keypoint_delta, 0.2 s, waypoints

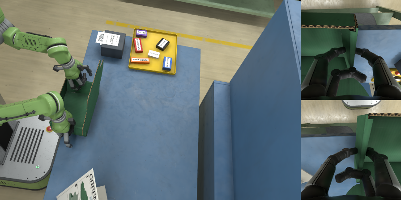R -189 1197 518, 17 99 -1, 11 -1 99, 3, tips 19 10 138, 18 30 150, -18 -22 97, -18 -57 147. L -157 1188 768, 37 93 -5, 15 -1 99, 14, tips 18 11 143, 18 -19 145, -18 21 97, -18 57 146. Base. Camera 2064, 12 85 51, 99 -13 0

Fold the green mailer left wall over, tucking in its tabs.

R500510503496500501495501492t500515487i500470492m500506509r500499499 L500502498498500486502500514t500471485i500518493m500500500r500500500 B500500500
